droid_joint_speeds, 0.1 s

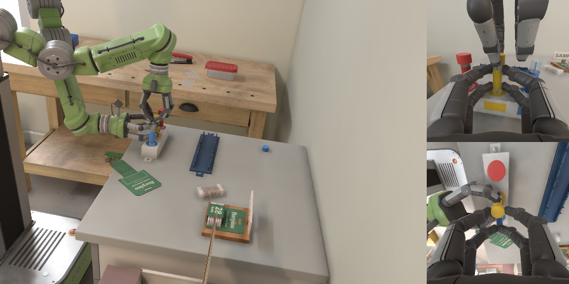R joints -22 22 27 61 113 148 139, 559 -37 115, 0 -11 -99, 100 -1 0, 19, tips 18 -17 146, 18 18 147, -18 6 144, -18 -7 144. L joints -49 -11 53 15 50 76 16, 556 -22 68, 99 17 0, 17 -99 0, 12, tips 18 13 146, 18 -15 146, -18 -14 146, -18 13 146. Torso joints 843. Base. Camera 841 -1114 679, -7 87 -50, 98 14 11

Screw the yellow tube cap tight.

[-0.02, -0.05, -0.02, 0.11, -0.02, -0.02, 0.20, 0.84, 0.000, 0.000, 0.000, 0.000, 0.000, 0.000, 0.000, 0.000, 0.000, 0.000, 0.000, 0.000, 0.00, 0.00, 0.00, 0.00, 0.00, 0.00, 0.00, 1.00, 0.000, 0.000, 0.000, 0.000, 0.000, 0.000, 0.000, 0.000, 0.000, 0.000, 0.000, 0.000, 0.000, 0.000, 0.000, 0.00]
